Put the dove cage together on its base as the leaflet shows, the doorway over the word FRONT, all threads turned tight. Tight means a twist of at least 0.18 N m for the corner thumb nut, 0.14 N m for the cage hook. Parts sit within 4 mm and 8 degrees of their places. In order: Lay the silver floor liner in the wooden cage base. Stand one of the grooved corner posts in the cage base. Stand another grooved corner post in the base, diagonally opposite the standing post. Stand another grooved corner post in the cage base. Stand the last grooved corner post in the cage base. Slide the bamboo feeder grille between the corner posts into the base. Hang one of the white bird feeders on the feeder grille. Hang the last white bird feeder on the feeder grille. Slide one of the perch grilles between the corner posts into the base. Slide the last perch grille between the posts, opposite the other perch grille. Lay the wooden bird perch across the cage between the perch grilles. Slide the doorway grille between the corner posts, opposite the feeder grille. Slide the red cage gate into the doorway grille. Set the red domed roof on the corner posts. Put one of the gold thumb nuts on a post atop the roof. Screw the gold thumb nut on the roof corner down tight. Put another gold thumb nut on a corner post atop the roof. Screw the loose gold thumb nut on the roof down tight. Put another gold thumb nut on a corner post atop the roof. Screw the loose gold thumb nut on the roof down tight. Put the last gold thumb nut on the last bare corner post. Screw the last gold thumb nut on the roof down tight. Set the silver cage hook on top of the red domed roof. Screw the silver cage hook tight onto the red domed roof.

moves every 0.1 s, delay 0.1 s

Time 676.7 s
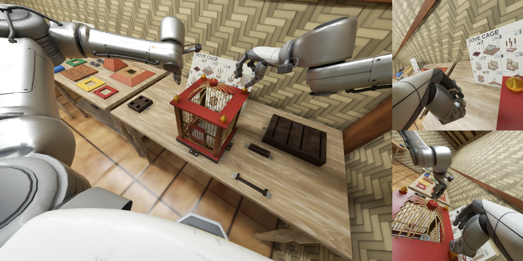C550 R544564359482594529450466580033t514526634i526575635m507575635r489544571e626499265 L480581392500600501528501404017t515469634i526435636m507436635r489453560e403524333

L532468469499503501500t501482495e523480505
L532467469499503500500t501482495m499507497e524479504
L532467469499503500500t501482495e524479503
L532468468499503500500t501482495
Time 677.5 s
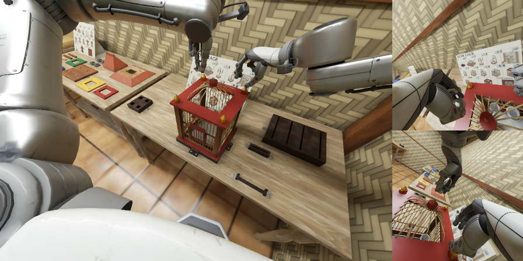C550 R543564359482594529450466580033t514526634i526575635m507575635r489544571e626500265 L507554366500600501520501402017t515468634i526435636m506436636r489453560e422507335

L519495480499502500500t501482495e520489499
L511510489t501482495e512491498
L504517495t501483495e505496499
L500515498t501483495
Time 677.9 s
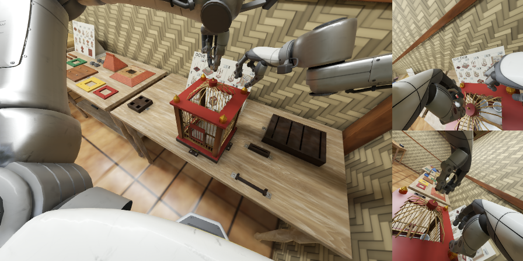C550 R543564359482594529450466580033t514526634i526575635m507575635r489544571e626500265 L515550358500600500517500401017t515468634i526435636m506436636r489453560e430501335

Lt501483495
Lt501483495
Lt501483495
Lt501483495
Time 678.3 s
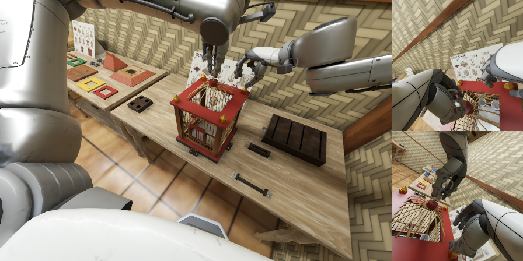C550 R543564359482594529450466580033t514526634i526575635m507575635r489544571e626499265 L516554357500600500517500401017t515469634i526435636m506436636r489453560e430501335

L499499499t500483495
Lt500483495
Lt500483495
Lt500483495
Lt500483495
Lt500483495
Lt500483495
Lt500483495
Lt500483495
Lt500483495
L499500499t500483495
Lt500483495
Lt500483495
